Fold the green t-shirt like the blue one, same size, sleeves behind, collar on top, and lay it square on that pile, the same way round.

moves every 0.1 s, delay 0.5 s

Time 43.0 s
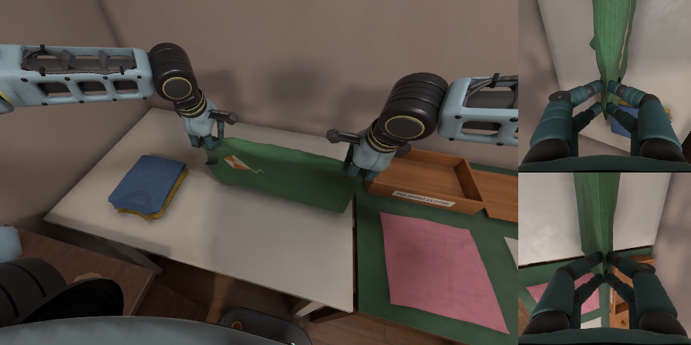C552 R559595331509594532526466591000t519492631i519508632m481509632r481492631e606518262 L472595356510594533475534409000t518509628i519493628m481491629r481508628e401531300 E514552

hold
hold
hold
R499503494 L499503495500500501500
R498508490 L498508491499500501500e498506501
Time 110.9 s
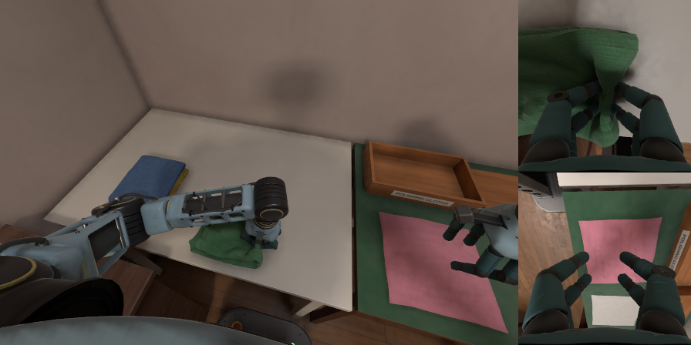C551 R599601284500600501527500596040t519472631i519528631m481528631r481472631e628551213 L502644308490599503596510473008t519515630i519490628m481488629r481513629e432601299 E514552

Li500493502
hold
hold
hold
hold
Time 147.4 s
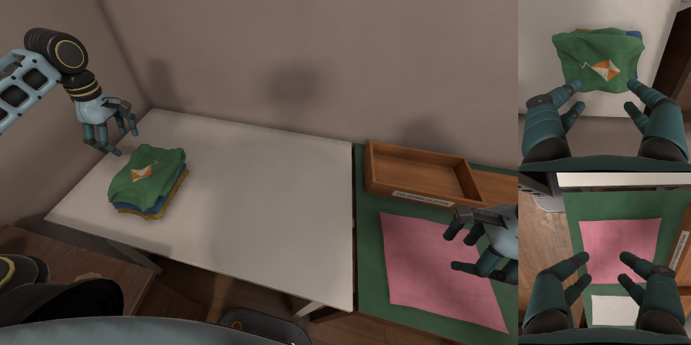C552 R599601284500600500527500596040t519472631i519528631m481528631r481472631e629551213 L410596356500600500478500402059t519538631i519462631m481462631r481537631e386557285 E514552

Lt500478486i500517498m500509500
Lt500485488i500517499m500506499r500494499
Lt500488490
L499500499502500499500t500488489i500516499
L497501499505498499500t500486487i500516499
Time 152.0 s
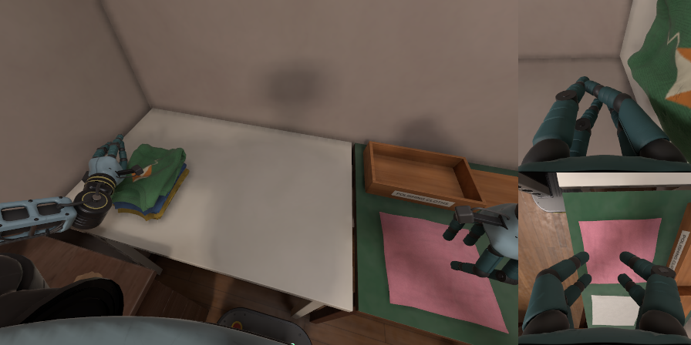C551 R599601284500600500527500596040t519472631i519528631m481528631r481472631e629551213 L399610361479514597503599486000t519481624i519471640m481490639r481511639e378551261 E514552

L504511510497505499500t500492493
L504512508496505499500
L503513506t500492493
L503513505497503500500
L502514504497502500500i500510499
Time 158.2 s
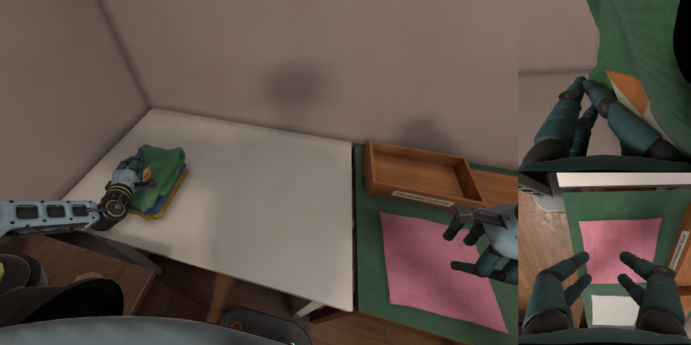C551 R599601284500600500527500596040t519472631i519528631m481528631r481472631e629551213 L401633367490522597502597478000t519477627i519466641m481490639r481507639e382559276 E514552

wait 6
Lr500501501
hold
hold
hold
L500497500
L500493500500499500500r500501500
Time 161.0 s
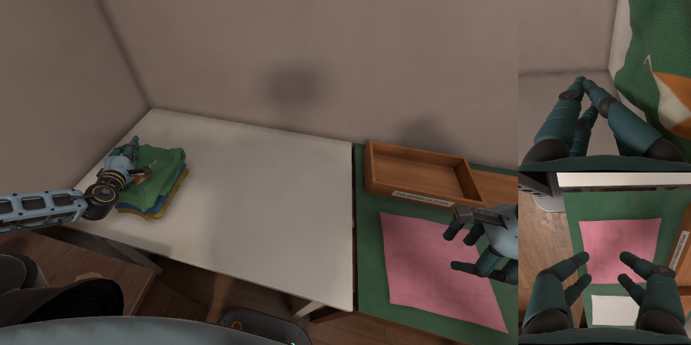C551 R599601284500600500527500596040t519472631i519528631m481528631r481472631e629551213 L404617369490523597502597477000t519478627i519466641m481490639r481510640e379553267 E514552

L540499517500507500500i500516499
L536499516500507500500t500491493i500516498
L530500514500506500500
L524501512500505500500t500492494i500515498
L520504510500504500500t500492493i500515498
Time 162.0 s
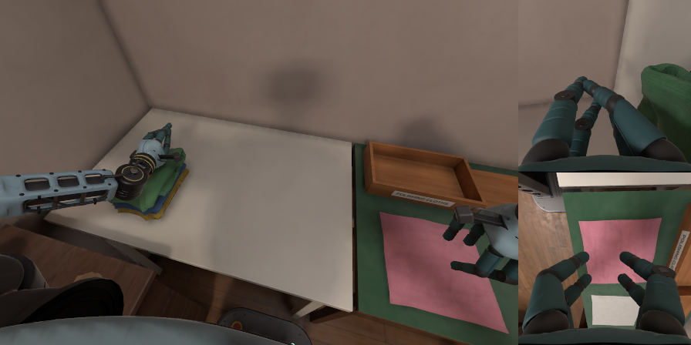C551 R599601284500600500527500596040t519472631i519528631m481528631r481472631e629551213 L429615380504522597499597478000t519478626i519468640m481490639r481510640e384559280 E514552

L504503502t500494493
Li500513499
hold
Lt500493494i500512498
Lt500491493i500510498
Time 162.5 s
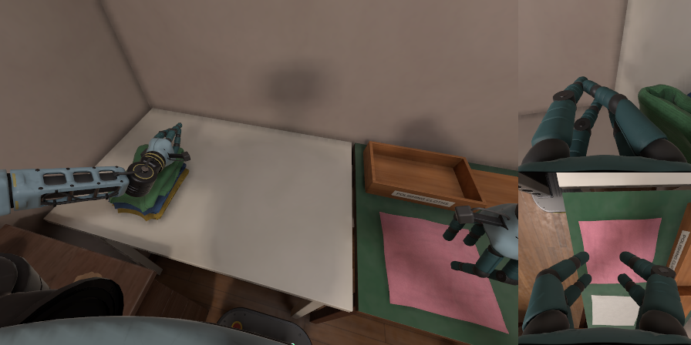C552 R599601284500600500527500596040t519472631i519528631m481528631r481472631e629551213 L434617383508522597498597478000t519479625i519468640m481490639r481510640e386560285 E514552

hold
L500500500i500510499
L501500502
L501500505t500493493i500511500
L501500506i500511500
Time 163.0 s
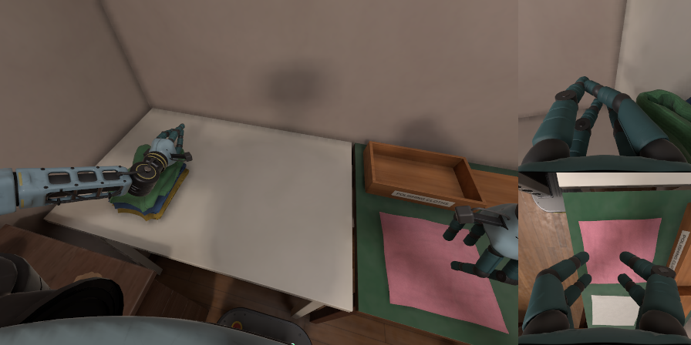C551 R599601284500600500527500596040t519472631i519528631m481528631r481472631e629551213 L435618384510522597498597478000t519480625i519471640m481490639r481510640e387560285 E514552

L501500507
L501501506t500493494i500511499
L502502506
L502503505
L502504505
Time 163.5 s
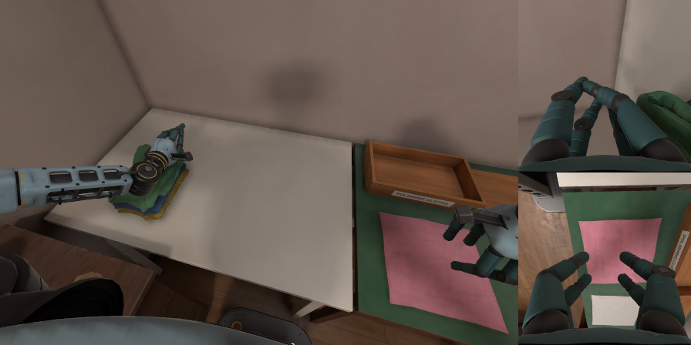C551 R599601284500600500527500596040t519472631i519528631m481528631r481472631e629551213 L435618385510522597498597478000t519479624i519469640m481490639r481510640e387561287 E514552

L502504504i500510499
L501505503t500492495
L500506502
L500507501
L500507500i500511499
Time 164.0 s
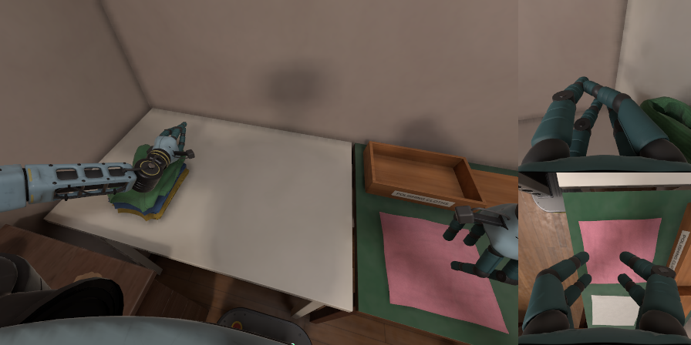C551 R599601284500600500527500596040t519472631i519528631m481528631r481472631e629551213 L436619388509522597498597478000t519479624i519470640m481490639r481510640e389562289 E514552

L500507500t500493494
L500507500
L500507499t500493493
L500507499
L500507499t500494494
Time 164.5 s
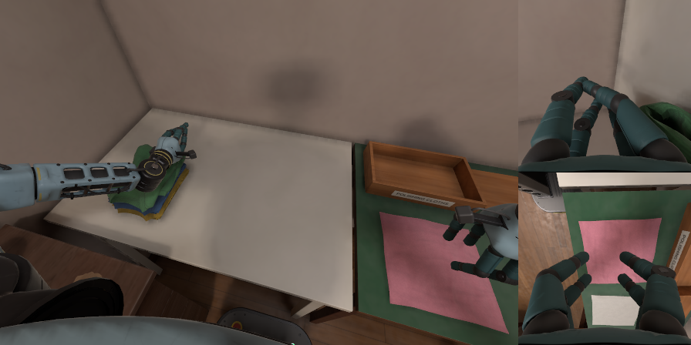C552 R599601284500600500527500596040t519472631i519528631m481528631r481472631e629551213 L436622389510522597498597478000t519478624i519469640m481490639r481510640e390563290 E514552

L500506499t500492494i500513500
L500506499t500490494i500514500
L500507499t499489494i500515500
L500507499i500516499
L500507499t500489492i500518499
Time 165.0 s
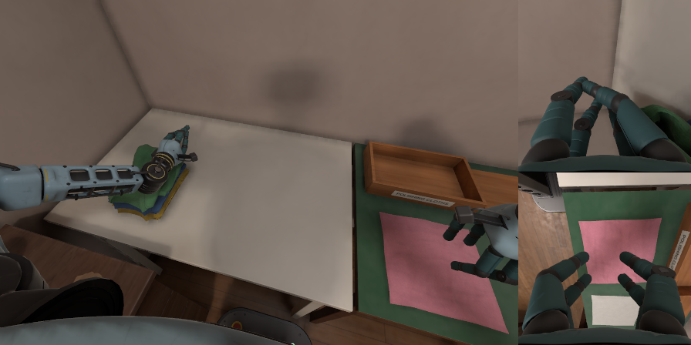C552 R599601284500600500527500596040t519472631i519528631m481528631r481472631e629551213 L436625389510522597498597478000t519478624i519469640m481490639r481510640e391564291 E514552

L500507499t500489492
L500507499t500488492i500521499
L500507499i500520499
L499507499i500521499
L499507499i500521499
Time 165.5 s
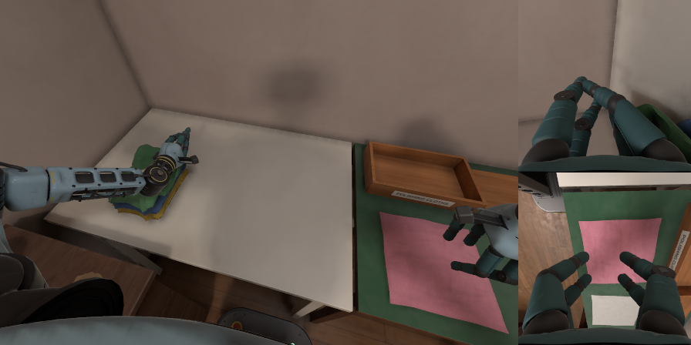C552 R599601284500600500527500596040t519472631i519528631m481528631r481472631e629551213 L436628389510522597498597478000t519477625i519467640m481490639r481510640e392566292 E514552

L500506499t500487490i500521499
L500504500
Li500522499r500501500
Lt500489491r500501500
hold
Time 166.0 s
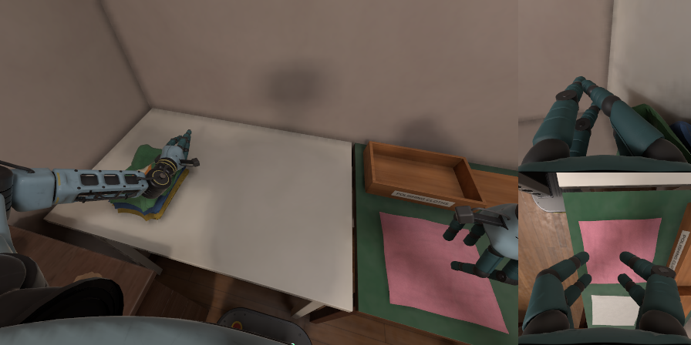C552 R599601284500600500527500596040t519472631i519528631m481528631r481472631e629551213 L436631389510522597498597478000t519476626i519466641m481490639r481510640e393567293 E514552

Li500522499r500502500
Lt499488491
hold
Lr500500499
hold
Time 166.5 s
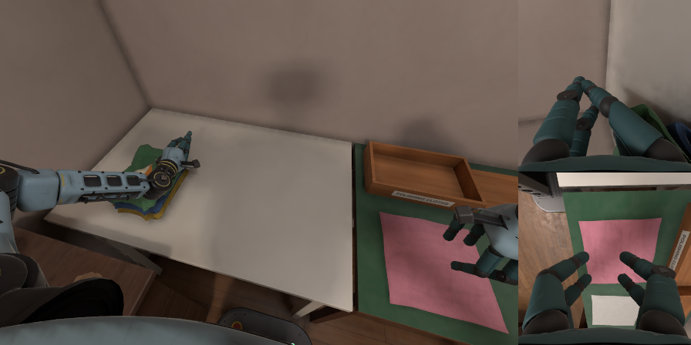C551 R599601284500600500527500596040t519472631i519528631m481528631r481472631e629551213 L436632389509523597498597478000t519476626i519465641m481490639r481510640e394568294 E514552

Lt500489492
Lr500499500
Lr500497500
Lr500496500
L500499499r500499500
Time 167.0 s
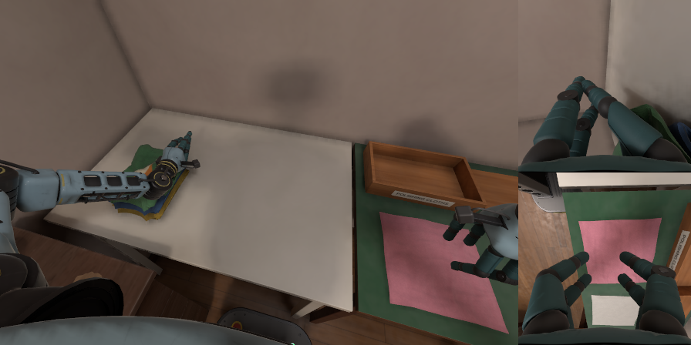C551 R599601284500600500527500596040t519472631i519528631m481528631r481472631e629551213 L436632389509523597498597478000t519476626i519465641m481490639r481511639e394568294 E514552

L500496499r500502501
L500494499
L500492499
L499491499
L499489499500501499500
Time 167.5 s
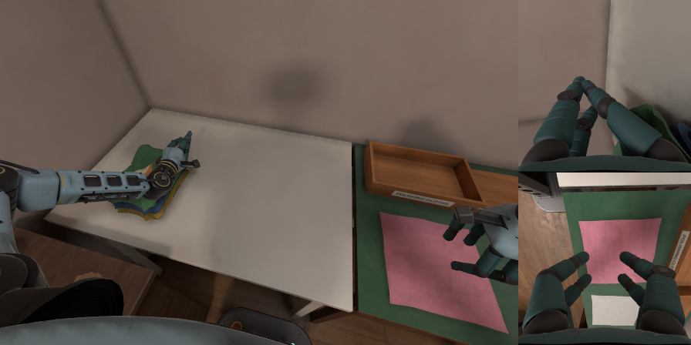C551 R599601284500600500527500596040t519472631i519528631m481528631r481472631e629551213 L436632389509523597498597478000t519476626i519465641m481490639r481508639e394568294 E514552

L500488499r500501500e497492499
L500488499r500499500
L500487499500500500500
L500487499
L499486499499500501500t500490493i500521499
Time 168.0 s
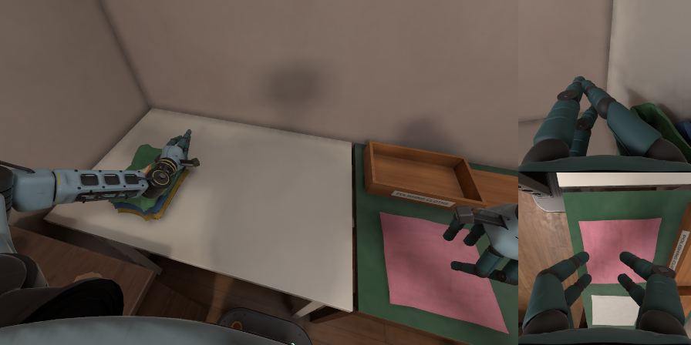C552 R599601284500600500527500596040t519472631i519528631m481528631r481472631e629551213 L436630389510523597498597478000t519476626i519465641m481490639r481511640e393567293 E514552

L500485499499500500500i500520498
L499483499498500500500t500491493
L498482498496500500500t500492494i500521497
L497480497493500501500i500521497
L496479496490501501500i500520498
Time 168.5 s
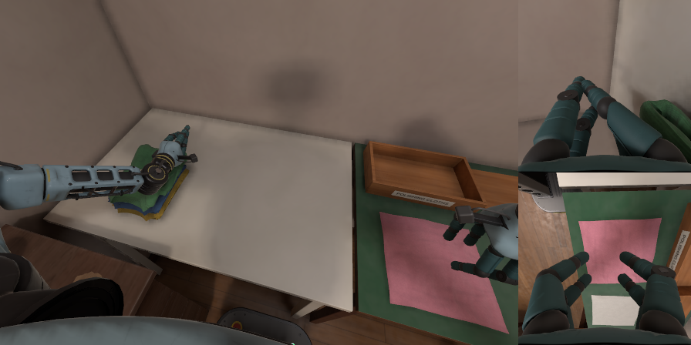C552 R599601284500600500527500596040t519472631i519528631m481528631r481472631e629551213 L436625389510523597498597477000t519476626i519465641m481490639r481510640e391563291 E514552

L494478494486501502500t500492493i500522497
L493477492484502502500t500493493i500517499
L492476491482502502500i500515500
L492477490481502502500t500493492i500514500
L491478489480502502500i500514500
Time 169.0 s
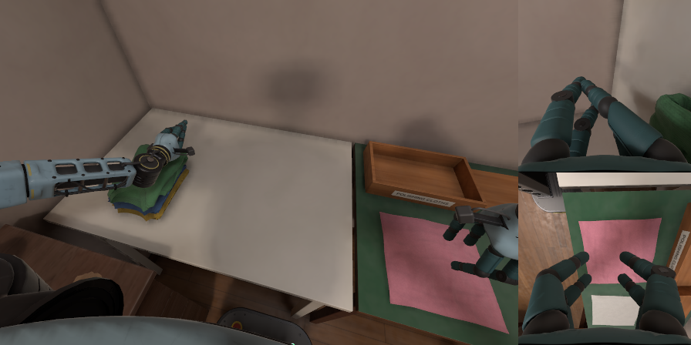C552 R599601284500600500527500596040t519472631i519528631m481528631r481472631e629551213 L435618389510530595497595470000t519476626i519466640m481490639r481510640e388560287 E514552

L490480488479502502500i500515499
L489481486479503502500t500493493i500513499
L487483483478503503500
L485484481477503503500i500511499
L483485479476503503500t500493494
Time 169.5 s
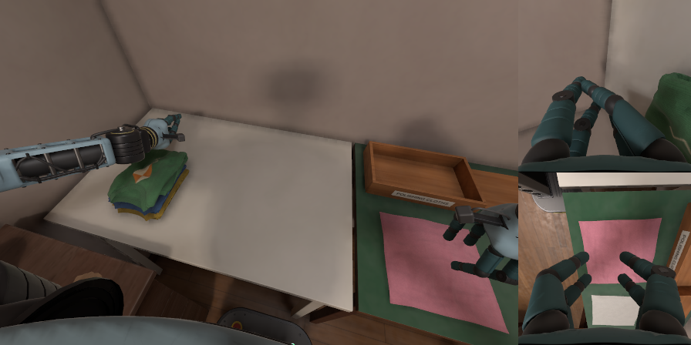C551 R599601284500600500527500596040t519472631i519528631m481528631r481472631e629551213 L432609385510552585493585448000t519477625i519466640m481490639r481510640e384555280 E514552

L482486478476503503500i500511499
L482488478477503504500t500494494
L483489479478502504500t500494495i500510499
L484491480479502504500i500510498
L485491480480502504500
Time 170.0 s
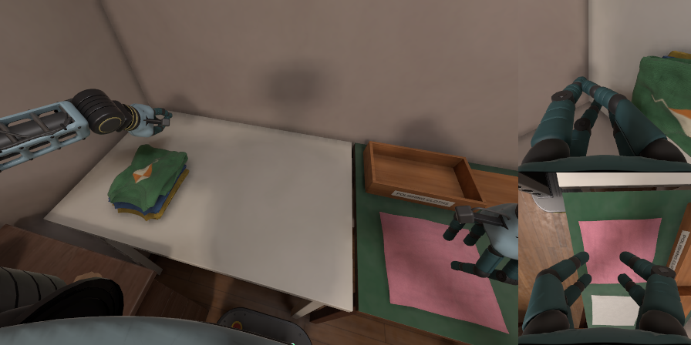C551 R599601284500600500527500596040t519472631i519528631m481528631r481472631e629551213 L426602379510575565488566426000t519477624i519467640m481490639r481510640e382553277 E514552

L486492481481501504500i500510499
L487493482482501504500t500495495
L487494483484501504500
L488495484485501504500t500495495
L489496485486501503500t500495495i500510500
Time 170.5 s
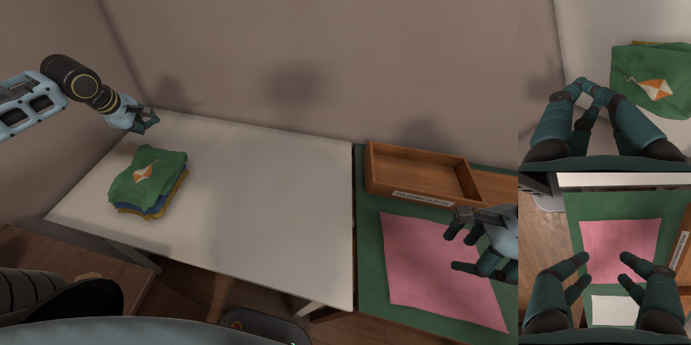C551 R599601284500600500527500596040t519472631i519528631m481528631r481472631e629551213 L419598370508591540483541410000t519477624i519468639m481490639r481510640e383551279 E514552

L490496485486500503500
L490496486488500503500t500495494
L491497486488500503500i500510500
L492497487490501503500t500494495
L493498489491501502500
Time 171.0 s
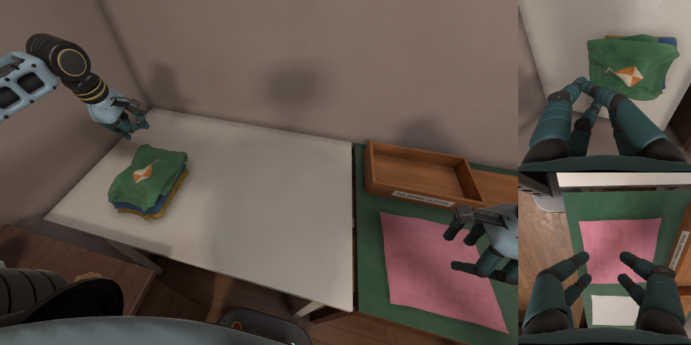C551 R599601284500600500527500596040t519472631i519528631m481528631r481472631e629551213 L414596363505598519479519404000t519477623i519468639m481490639r481510640e384550282 E514552

hold
L498499496
hold
hold
Lt500497498
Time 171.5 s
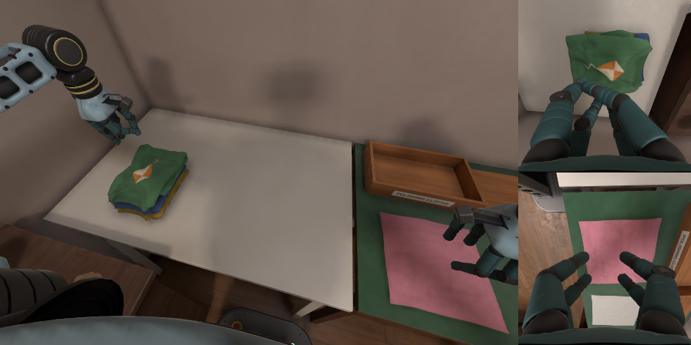C552 R599601284500600500527500596040t519472631i519528631m481528631r481472631e629551213 L411595358501600503478503402000t519478623i519469639m481490639r481510640e385549284 E514552

Lt500501501i500505500m500495501r500505501
Lt500519511i500490499m500479501r500522501
Lt500546517i500471496m500460498r500535499
Lt500571510i500462492m500454493r500548492
Lt499571496i500469491m500462491r500535492
Li500484493m500477492r500525491
Lt500521493i500495497m500489495
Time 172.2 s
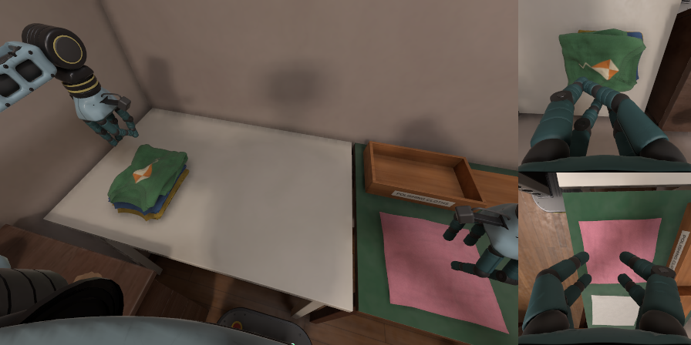C552 R599601284500600500527500596040t519472631i519528631m481528631r481472631e629551213 L410595357501600500478500402000t519480625i519469639m481487640r481512640e386549284 E514552

Lt500507497
Lt500499499i500503499m500501499r500500498
L501500502500497501500t500488500i500513500m500511500r500489499
L502502507500494501500t500487500m500512500e505495506
L503503511501490501500t500491499i500511500m500511500r500489500
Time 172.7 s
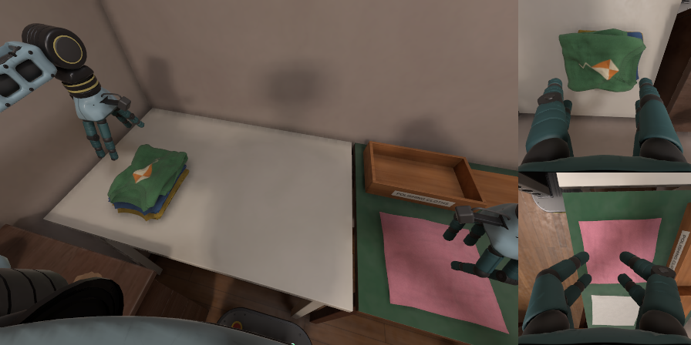C552 R599601284500600500527500596040t519472631i519528631m481528631r481472631e629551213 L410595357501600500478500402112t518565633i519431631m481436633r481562634e386549284 E514552

L505504514501488500500t500494499i500503500m500503500r500496500
L505504515502486500500t500499499i500504499m500503499r500497499
L505505516502485499500t500498500i500503500r500498500
L505506516502485499500t500496500i500508501m500508501r500492501
L505507517503484499500t500500499i500501500m500501500r500499500
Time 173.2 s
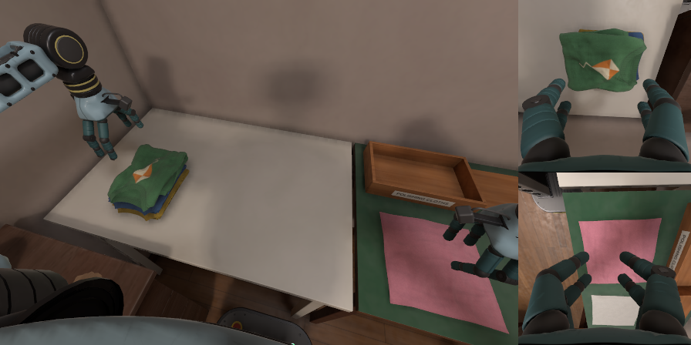C551 R599601284500600501527500596040t519472631i519528631m481528631r481472631e629551213 L410596358500600500482500402097t519556632i519443631m481444632r481556631e387548286 E514552

L506507517503484499500t500495501i500509501m500509501r500491501
L506508518503483499500t500500499i500499500m500498500r500503500
L506508518502482499500t500500499
L506509519502481499500t500502499m500495499r500505499
L506510519502480499500t500501500i500498499
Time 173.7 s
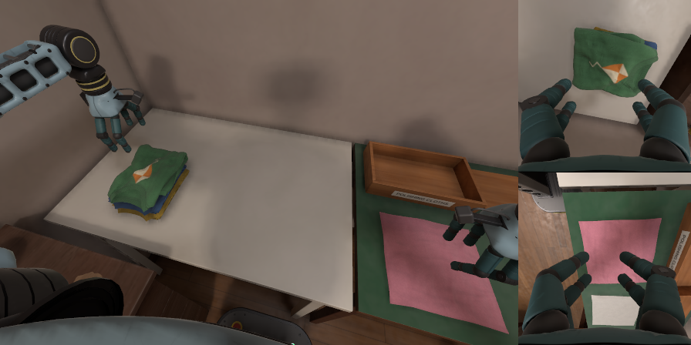C552 R599601284500600500527500596040t519472631i519528631m481528631r481472631e629551213 L412598365501600502502502400085t519551632i519450632m481451632r481549632e390547291 E514552

L506511520503479498500
L506513521503478498500
L506514522503477498500
L507516523503476498500
L507517523503475497500e519502518
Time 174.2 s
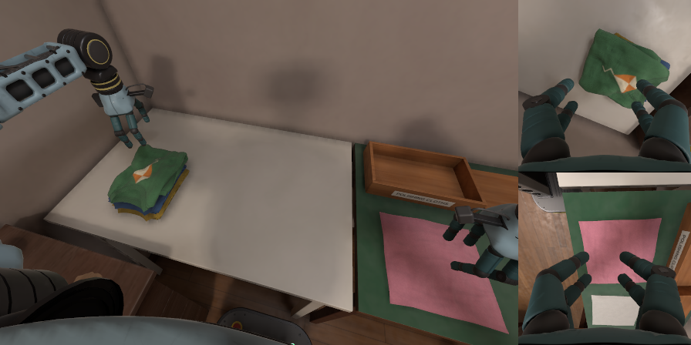C552 R599601284500600501527500596040t519472631i519528631m481528631r481472631e629551213 L415602373501600505527504404085t519551631i519450632m481450631r481550632e394548297 E514552

L507518522503474497500
L506518521503475497500
L505518518503477497500
L504518516503479497500
L504517512502481497500
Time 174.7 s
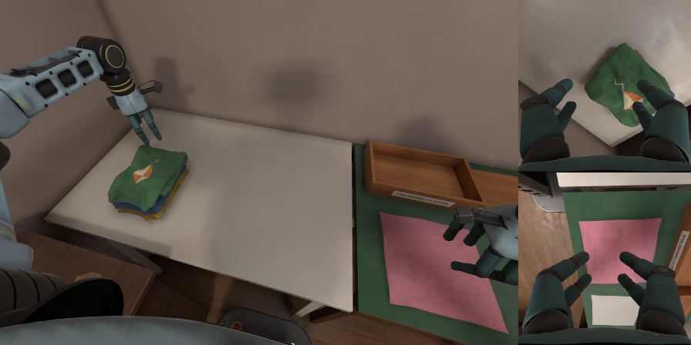C552 R599601284500600501527500596040t519472631i519528631m481528631r481472631e629551213 L417607382502600508556506417086t519551631i519449631m481449631r481551631e401549303 E514552

L503516509502482497500
L502515507502484498500
L502515506502485498500
L502515505502486498500
L502514505502487498500
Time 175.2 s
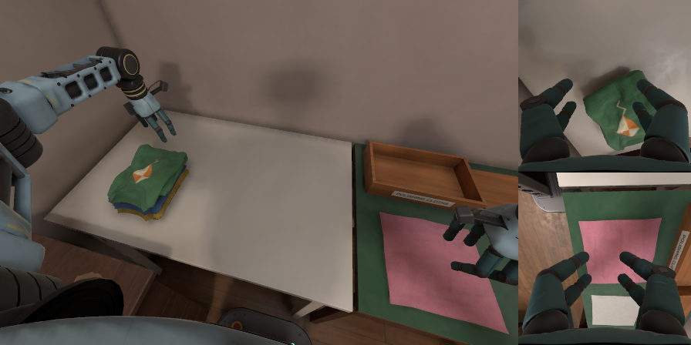C552 R599601284500600501527500596040t519472631i519528631m481528631r481472631e629551213 L420615390503599512580505440086t519551631i519449631m481449631r481551631e407552309 E514552

L502514504501488498500
L501513503501490498500
L500512502501492498500
L500511500501494499500
L500510500501495499500
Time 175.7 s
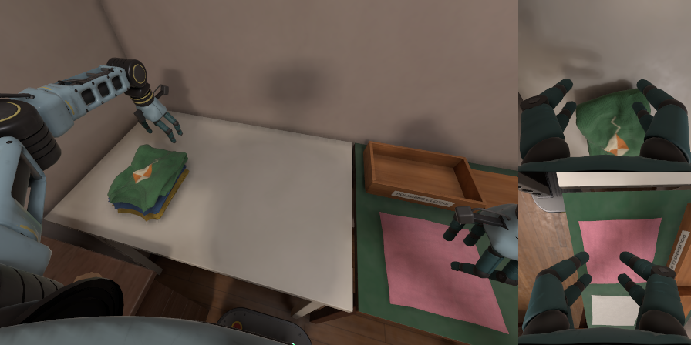C552 R599601284500600501527500596040t519472631i519528631m481528631r481472631e629551213 L421622394504599515592503460086t519551631i519449631m481449631r481551631e410555310 E514552

L500509499500496499500
L500509499500497499500
L500508499500498500500
L500507499500498500500
L500507499500498500500
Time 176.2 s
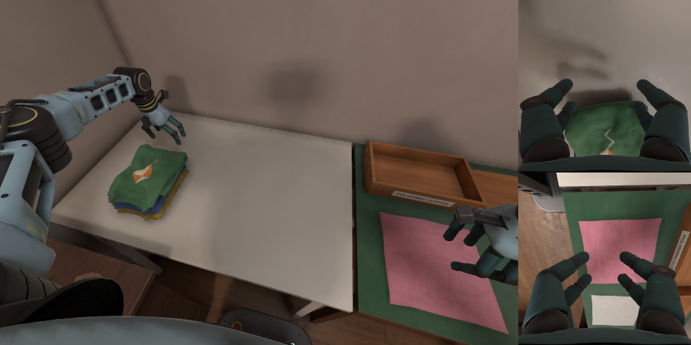C552 R599601284500600500527500596040t519472631i519528631m481528631r481472631e629551213 L421627395504599516596501472086t519551631i519449631m481449631r481551631e412557311 E514552

L500506498
L500506498500498500500
L500505499
L500505499
L500504499
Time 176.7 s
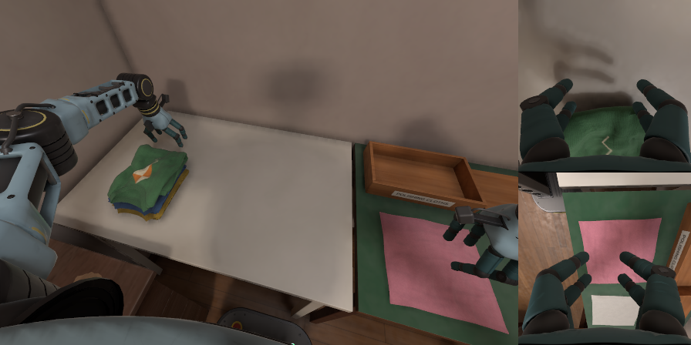C552 R599601284500600500527500596040t519472631i519528631m481528631r481472631e629551213 L421631395504599516597500476086t519551631i519449631m481449631r481551631e413559312 E514552

L500503498
L500502498
hold
L500500499
hold
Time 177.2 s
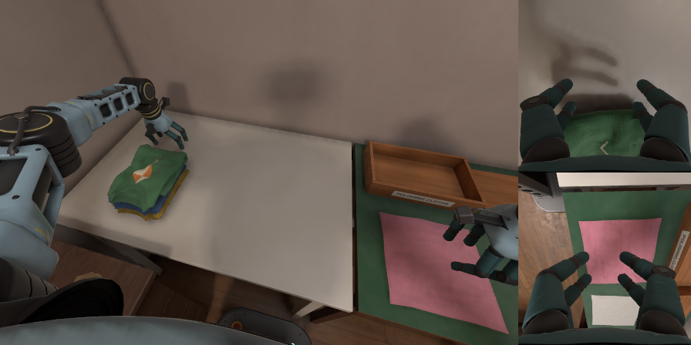C552 R599601284500600500527500596040t519472631i519528631m481528631r481472631e629551213 L421633395504599516597500478086t519551631i519449631m481449631r481551631e414560312 E514552

hold
hold
L499498495
L498498492501499500500
L498497489
L498498488
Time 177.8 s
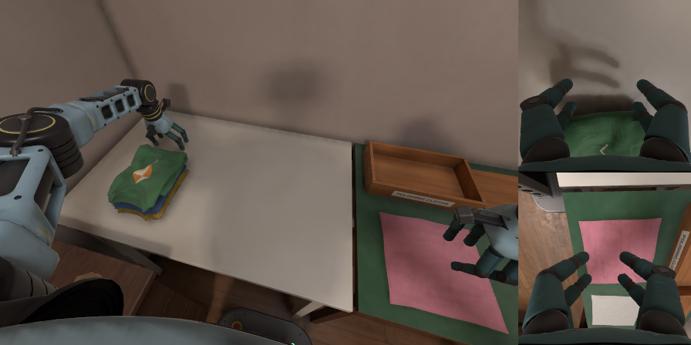C552 R599601284500600500527500596040t519472631i519528631m481528631r481472631e629551213 L421634395504599516597500478086t519551631i519449631m481449631r481551631e414561312 E514552

L498499489e489494493
L498499490
L498499492
L499499492
L499499493
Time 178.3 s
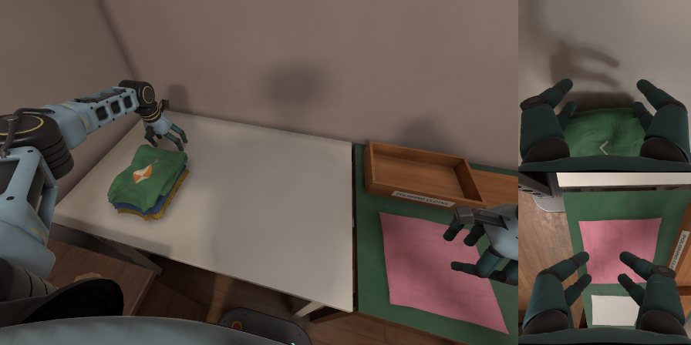C552 R599601284500600500527500596040t519472631i519528631m481528631r481472631e629551213 L421634393504598517598500478086t519551631i519449631m481449631r481551631e410560310 E514552

L498499493
L498499493
L499500493
L499500494
L499500494
